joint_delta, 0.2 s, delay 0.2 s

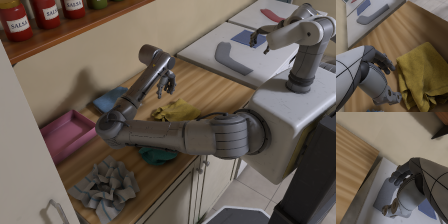R joints -12 79 31 118 -102 66 -165, 481 -453 204, 17 1 -99, 98 9 17, 59, tips 12 13 134, 25 88 135, 6 89 136, -12 89 131. L joints 60 42 -47 113 79 -83 -2, 584 63 111, -4 19 -98, -21 96 19, 54, tips 13 -16 134, 25 -87 135, 7 -87 135, -11 -87 132. Torso joints 707. Base. Camera -223 695 915, 58 -47 -67, -63 -78 0

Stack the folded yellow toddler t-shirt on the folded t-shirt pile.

R500500500500500500500501t500500500i500500500m500500500r500500500 L511448463517463496548493t501498500i500504500m500504500r500504500 B500500500
